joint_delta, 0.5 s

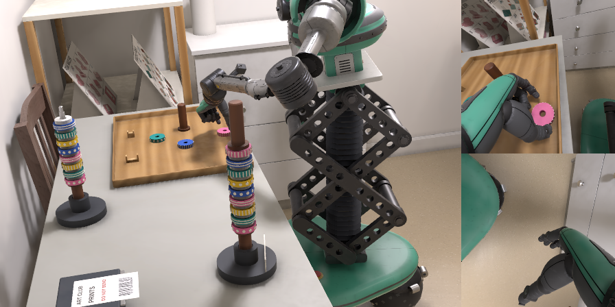R joints 37 68 -121 99 -158 35 -73, 7 -357 518, -69 16 -70, 60 -42 -68, 96, tips 15 -12 123, 21 106 124, 4 106 125, -13 107 122, -28 104 102. L joints 49 62 -70 120 81 -44 -1, 350 75 798, -29 -20 -93, -58 82 0, 37, tips 15 -11 124, 15 -82 125, 6 -44 74, -10 -41 66, -21 -39 60. Torso joints 239. Base. Camera 243 1763 1460, 5 -91 -41, -100 -2 -7

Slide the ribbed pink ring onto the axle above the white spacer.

R501500500500501500499500t500500500i500500500r500500500 L482488491471491520475478t500492500i500509500m500500500r500500500l501500500 B500500500
